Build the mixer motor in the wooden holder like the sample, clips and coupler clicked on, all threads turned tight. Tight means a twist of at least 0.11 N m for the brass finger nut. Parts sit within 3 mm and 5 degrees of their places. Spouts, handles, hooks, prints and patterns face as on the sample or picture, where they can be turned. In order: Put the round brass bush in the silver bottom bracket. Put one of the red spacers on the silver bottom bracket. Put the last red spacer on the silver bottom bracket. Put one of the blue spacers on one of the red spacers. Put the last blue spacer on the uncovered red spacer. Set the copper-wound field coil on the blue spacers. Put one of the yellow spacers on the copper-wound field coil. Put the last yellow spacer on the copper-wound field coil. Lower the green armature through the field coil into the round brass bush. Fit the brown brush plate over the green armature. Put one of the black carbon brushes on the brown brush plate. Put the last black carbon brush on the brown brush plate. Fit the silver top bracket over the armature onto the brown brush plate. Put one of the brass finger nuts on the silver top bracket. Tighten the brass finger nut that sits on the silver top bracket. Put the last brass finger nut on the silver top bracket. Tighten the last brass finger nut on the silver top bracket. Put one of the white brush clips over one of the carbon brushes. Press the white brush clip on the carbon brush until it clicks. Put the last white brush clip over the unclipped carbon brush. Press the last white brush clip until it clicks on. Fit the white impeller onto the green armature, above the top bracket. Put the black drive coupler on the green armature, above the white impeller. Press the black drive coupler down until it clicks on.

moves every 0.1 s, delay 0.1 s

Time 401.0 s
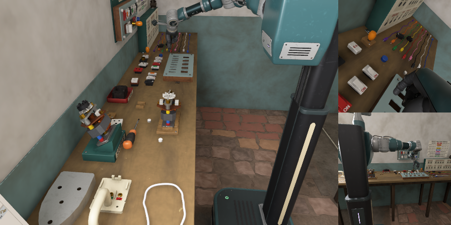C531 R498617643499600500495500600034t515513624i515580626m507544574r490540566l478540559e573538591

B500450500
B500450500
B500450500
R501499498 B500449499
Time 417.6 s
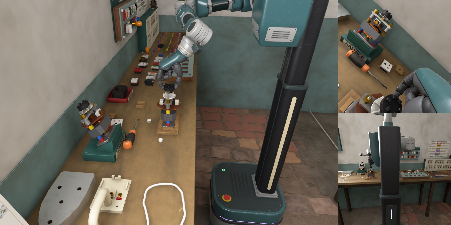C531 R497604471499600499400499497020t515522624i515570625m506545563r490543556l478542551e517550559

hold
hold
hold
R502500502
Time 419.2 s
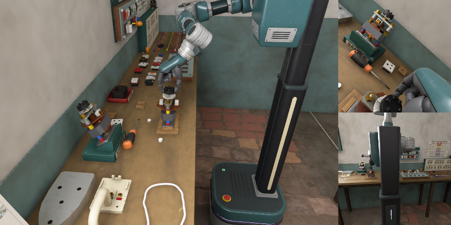C531 R497608471498600495400498494020t514523624i515570625m506545563r490543556l478542551e518557562

hold
hold
Rt501507499i501494499
R502500502500501500500t501500500i500499500
Rt500499500i500501500
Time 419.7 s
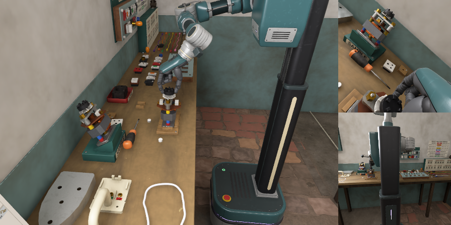C531 R497608471498600495400498495021t514522624i515571625m506545563r490543556l478542551e518557562

Rt500498500i500501500
Rt499498500i500502500
Rt499498500i500502500
Rt500496500i500505500m500499504r500499502l500498503
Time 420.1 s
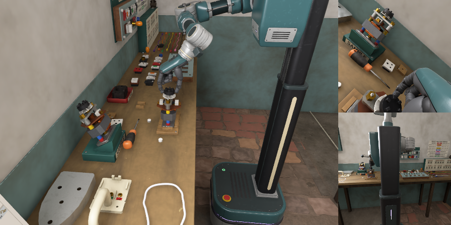C531 R497608471498600495400498495025t514520624i515574625m506545563r490543556l478542551e518557562

R501500501m500499506r500498506
R501495501m500500507l501498506
R501489502500500499500m500500506l501500504
R498485502t500499500m500500505r500500502l501500502
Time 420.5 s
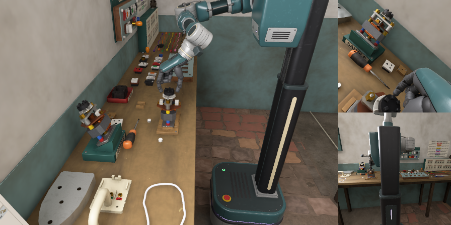C531 R497607471498600495400498495030t515516624i515578625m506544569r490541562l478540555e518557562

R493486501500500499500r500500502l500500502
R488492500m500500502r500500502
R484498500r500500502l500500502
R484502500r500500502
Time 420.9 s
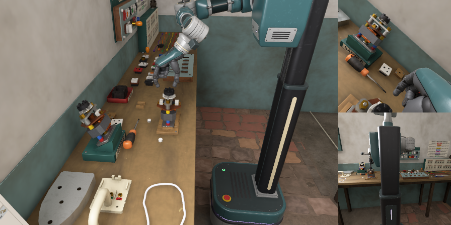C531 R493602471500600496400500495030t514516624i515578625m506544574r490541564l478540558e518553562

R488505500
R494507501l500499501
R499508501
R501508502
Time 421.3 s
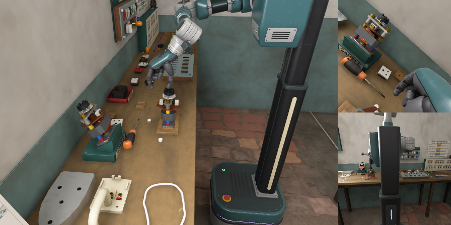C531 R488604471500600496400500495030t514516624i515578625m506544574r490541566l478539559e518553562

R501507502
R501508502l501500500
R501511502
R501513502t501500500
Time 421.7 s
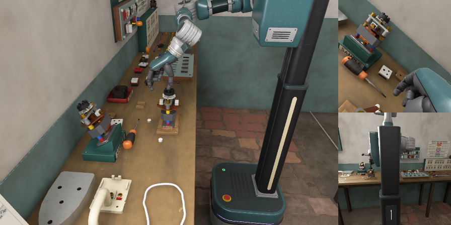C531 R488605471500600495400500495031t514515624i515578625m506544574r490541566l479539560e518554561

R501516502t501500501
R501517502
R502519502
hold
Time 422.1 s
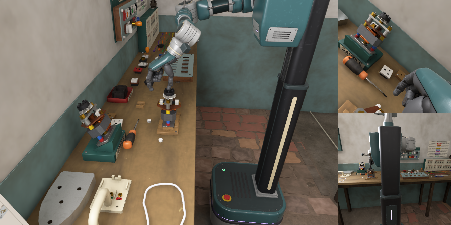C531 R488606470501600495400501495032t514514624i515578625m506544574r490541566l479539560e518554561

R502519503
Rt502501501
Rt503501502
R502518503
R502510502500500501500t503502502e502508487
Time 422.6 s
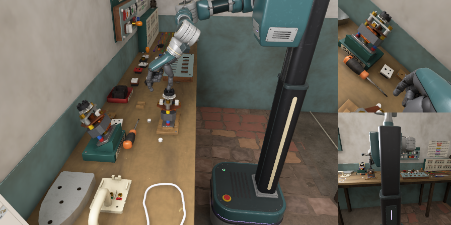C531 R488606470502600495400502495031t514515624i515578625m506544574r490541566l479539560e518555561

R502502502
R501494502
R503484501t503498500i500503500
R509469501t502492499i500508500
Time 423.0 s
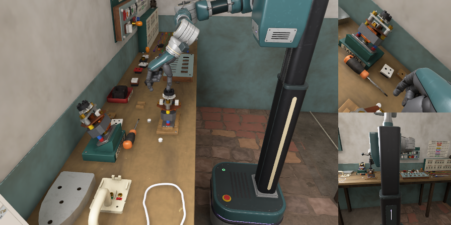C531 R488605470503600495400503495031t516515626i515578625m506544574r490541566l479539560e518555561

R515461501t499486499i500513500
R519462501500500500500t498486499i500513500e497471484
R522469500e498471481
R518478500e499476482
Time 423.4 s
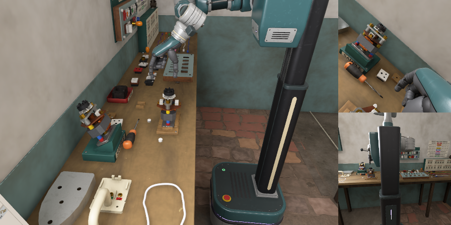C531 R493590470502600494400501495049t516503625i515591625m506544574r490541566l479539560e516546561

R512487500e500483483
R506494501
hold
hold
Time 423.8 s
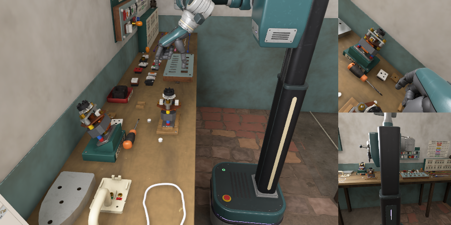C531 R498583469502600494400501495055t515499624i515594625m506544574r490541566l479539560e516538561

hold
hold
hold
hold
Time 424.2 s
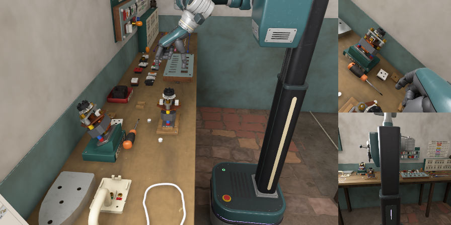C531 R498583469502600495400502495055t515499624i515594625m506544574r490541566l479539560e516538561

hold
hold
hold
hold
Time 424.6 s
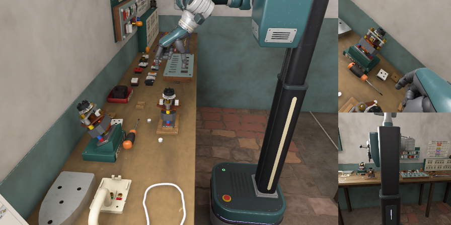C531 R498583469502600495400502495055t515499624i515594625m506544574r490541566l479539560e516538560

done
